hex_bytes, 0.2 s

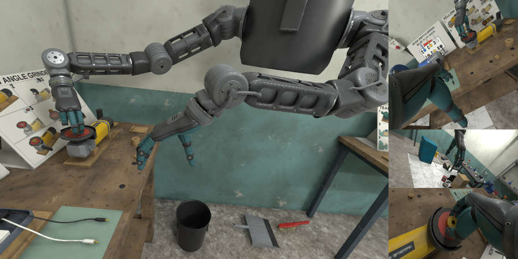R -368 297 551, 1 100 -2, 60 -2 -80, 28, tips 17 27 124, 24 69 125, 6 70 124, -10 41 62. L -37 263 365, 0 100 0, 100 0 4, 96, tips 15 12 123, 21 -106 124, 4 -106 125, -13 -107 122. Base. Camera 427, 4 43 90, 99 -10 0

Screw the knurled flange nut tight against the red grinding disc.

8008008007F37F4A4DDE98008008008008008007FB7F47FF8008007F4800800800800800800000800800800800800800800800800800800800800800800
